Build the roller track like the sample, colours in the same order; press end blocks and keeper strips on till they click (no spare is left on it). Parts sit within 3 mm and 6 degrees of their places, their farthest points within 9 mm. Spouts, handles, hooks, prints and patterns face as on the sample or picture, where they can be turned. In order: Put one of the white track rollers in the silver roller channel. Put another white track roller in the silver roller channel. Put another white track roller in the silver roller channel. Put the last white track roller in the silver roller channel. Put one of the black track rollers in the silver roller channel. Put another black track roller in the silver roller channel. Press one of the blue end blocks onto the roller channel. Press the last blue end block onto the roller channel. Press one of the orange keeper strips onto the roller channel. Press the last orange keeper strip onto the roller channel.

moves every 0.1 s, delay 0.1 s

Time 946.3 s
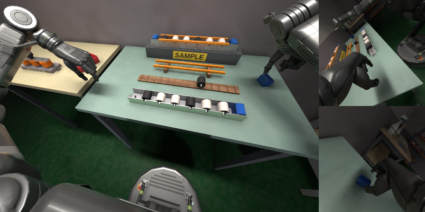C555 R620577348508600500600492505030t515515624i515578626m506544574r490540566l479539560e608548270 L420573339509600497403510523028t515483624i515423626m506457574r490460566l479461559e374553281

hold
L501499499
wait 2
R502507499t500505500i500494500
R503516499500500501500
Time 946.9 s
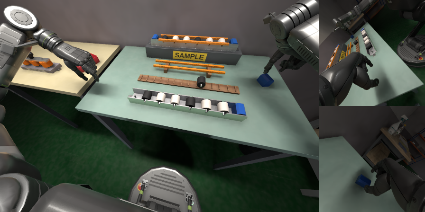C555 R620577348508600501600492505030t515516624i515577626m506544574r490540566l479539560e608548270 L421573339509600497403510523028t515483624i515423626m506457574r490460566l479461559e374553281

R503522498t500505500i500494500
R501522498t500504500i500493500
R500518499t500504500i500493500
R500513499t500504500i500493500
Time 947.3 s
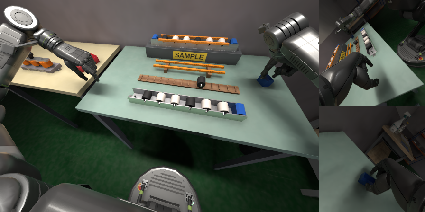C555 R621587348507600500600493505018t516522625i515568626m506544574r490540566l479539560e609553269 L421573339509600497403510523028t515483624i515423626m506457574r490460566l479461559e374553281

R501506499t500504500i500498500
Rt500505500i500499499
Rt500506499i501490498
Rt501516496i503479494m500500497r500500498l500500498
Rt502526491i505469488r500500497l501500497
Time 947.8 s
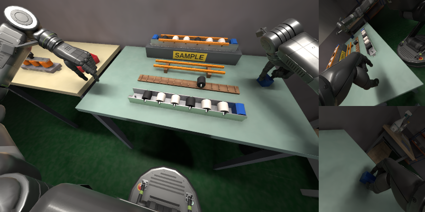C555 R621588348507600501600493505014t515525625i515566626m506544573r490540565l478539559e609554269 L421573339509600497403510523028t515483624i515423626m506457574r490460566l479461559e374553281

R500501498t503529490i506469487m500500497r500500497
Rt502530489i505468486m500500497r500500497l501501497
Rm500500497r500500497
Rm500500497r500500497l500500498
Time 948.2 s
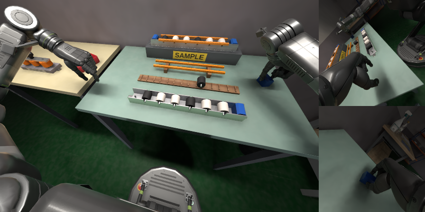C555 R621588348507600501600493505013t515526624i515565626m506544570r490540562l479540556e609554269 L421573339509600497403510523028t515483624i515423626m506457574r490460566l479461559e374553281

R501493499t503529489m500500497r500500497l500500498
R500478499
R494465498m500500497r500501498l500501498
R483459497500498500500e495479505
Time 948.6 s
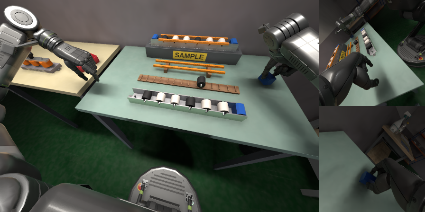C555 R621583348507600500600493505014t515526624i517565626m506544566r490540559l479540553e609553269 L421573339509600497403509523028t515483624i515423626m506457574r490460566l479461559e374553281

R477468496500493500500e499484500
R478482496500486500500m500501498r500501498l500501498
R479495495500482499500
R473499495500480499500
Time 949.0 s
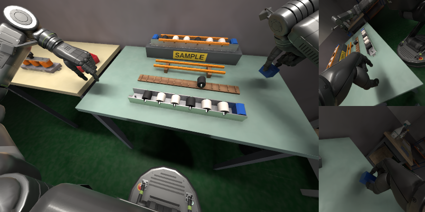C555 R611573346508600502597492522014t515526624i517565626m506545563r490541556l478542551e610547268 L421573339509600497403510523028t515483624i515423626m506457574r490460566l479461559e374553281

R466499494500480499500i504469487r499502499
R463498494500480500500
R463498494500481500500
R463499494500480499500e501499499
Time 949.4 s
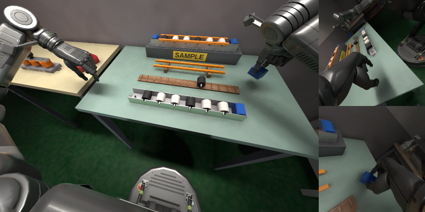C555 R598572345508600504589491545014t515526624i516565626m506545563r490543555l478542551e612549267 L421573339509600497403510523028t515483624i515423626m506457574r490460566l479461559e374553281

R463499494500480499500
R464499494500480499500
R463498494500480500500
R463499494500480500500
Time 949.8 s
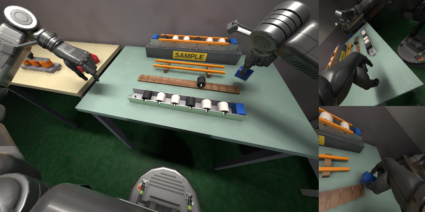C555 R581572343509599506570489571014t515525624i515565626m506545563r490543555l478542551e612549266 L421573339509600497403510523028t515483624i515423626m506457574r490460566l479461559e374553281

R463499494500481500500
R464499495500481499500t504530490e496499504
R464498495500480499500
R464498494500480499500
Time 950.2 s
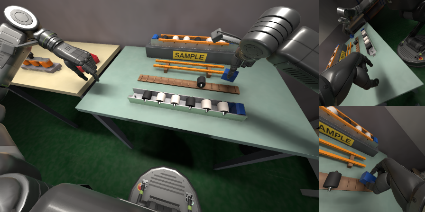C555 R568573341508599508551489585014t516525624i515564626m506545563r490543555l478542551e611550268 L421573339509600497403510523028t515483624i515423626m506457574r490460566l479461559e374553281

R463499494500480499500
R463499494500480499500
R464498494500480500500
R463498494500480500500e492499508
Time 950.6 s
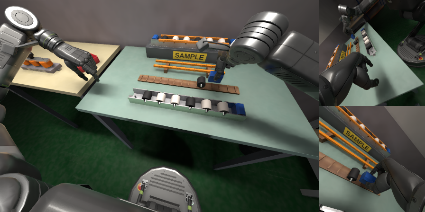C555 R552573339507599510524488596014t516525624i515564626m506545563r490543555l478542551e608550270 L421573339509600497403510523028t515483624i515423626m506457574r490460566l479461559e374553281

R464498494500480499500e491498508
R463499494500480499500e490499509
R464498494500480500500
R464499494500480500500
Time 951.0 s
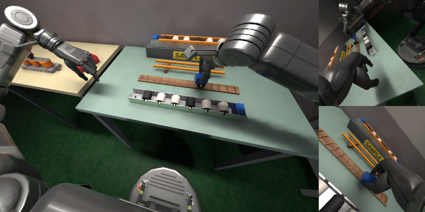C555 R537572337506599512496488599014t516525625i515564626m506545563r490543555l478542551e605549274 L421573339509600497403510523028t515483624i515423626m506457574r490460566l479461559e374553281

R464498494500481499500
R463499494500481499500
R463499494500480499500
R464499494500480500500
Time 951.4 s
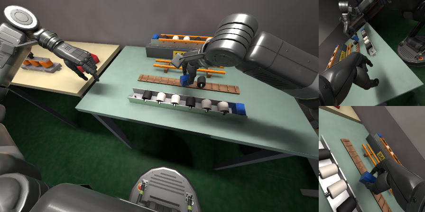C555 R521572335504599513469489594014t516525625i515564626m506545563r490543555l478542551e599550278 L421573339509600497403510523028t515483624i515423626m506457574r490460566l479461559e374553281

R465498494500480500500
R464498494500480499500e482498511
R464498494500480499500e480498511
R464498495500481499500e479499511
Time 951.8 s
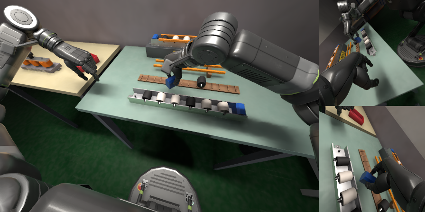C555 R506572333502599513443490582014t516525625i515564626m506545563r490543555l478542551e592550282 L421573339509600497403509523028t515483624i515423626m506457574r490460566l479461559e374553281

R464499495500481500500e477501511
R464499494500480500500
R464498494500480500500
R463498494501480499500
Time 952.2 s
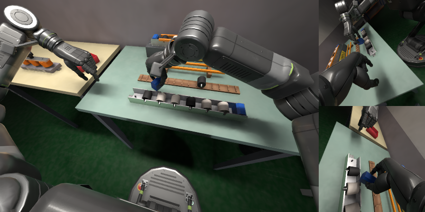C555 R489572331499599513420491560014t516525625i515564626m506545563r490543555l478542551e581550288 L421573339509600497403510523028t515483624i515423626m506457574r490460566l479461559e374553281

R464498494501480499500
R466498494500480500500
R472498495500481500500
R479499497500481499500
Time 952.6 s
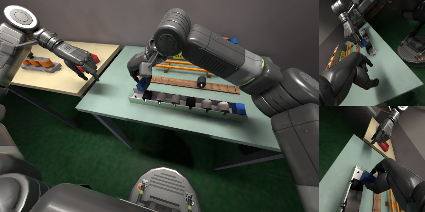C555 R476572330497599512408492538014t516525625i515564626m506545563r490543555l478542551e572551291 L421573339509600497403510523028t515483624i515423626m506457574r490460566l479461559e375553281

R482503497500485499500e482497503
R480509496500492500500e486490502
R482510496e490488501
R491505497e494493501
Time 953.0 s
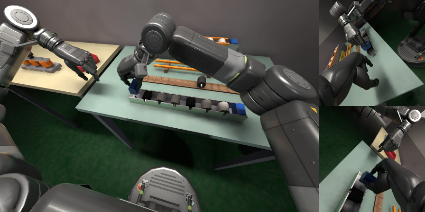C555 R467576329496599511403493522014t516525625i515564626m506545563r490543555l478542551e563548292 L421573339509600497403510523028t515483624i515423626m506457574r490460566l479461559e375553281

hold
hold
hold
hold
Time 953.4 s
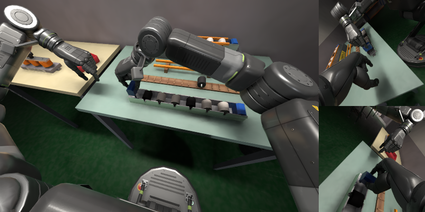C555 R466576328495599511403493522014t516525625i515564626m506545563r490543555l478542551e563548292 L421573339509600497403510523028t515483624i515423626m506457574r490460566l479461559e375553281

hold
R500499499
hold
R501502499
R501505498501500500500e501497500
R501505497t502531488i505470487e501493500
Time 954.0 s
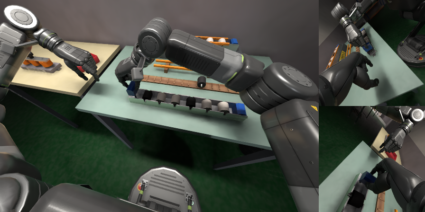C555 R466577329495599511403493522014t516525625i515564626m506545563r490543555l478542551e563548292 L421573339509600497403510523028t515483624i515423626m506457574r490460566l479461559e375553281

R500503496500500500500e501492499
R500502497496500501500e499496500
R501503500493500502500e496500501
R502507503493500502500e497503501
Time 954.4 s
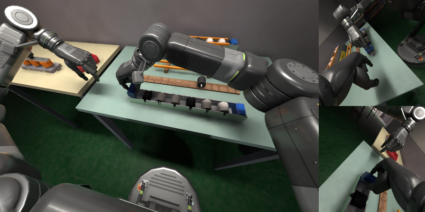C555 R466579328495599509403493522014t515525624i516564626m506545563r490543555l478542551e564546292 L421573339509600497403510523028t515483624i515423626m506457574r490460566l479461559e375553281

R502510503494500502500e498503500
R501512501e498502500
R501512500e499500500
R501511499t504530489e498499501
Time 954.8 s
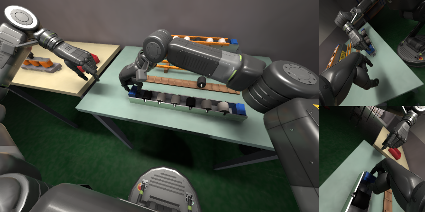C555 R466584329493600502403492523014t515525624i516564626m506545563r490543555l478542551e564547292 L421573339509600497403510523028t515483624i515423626m506457574r490460566l479461559e375553281

R501507499e498498501
R501503499e497498501 L501498499
hold
hold
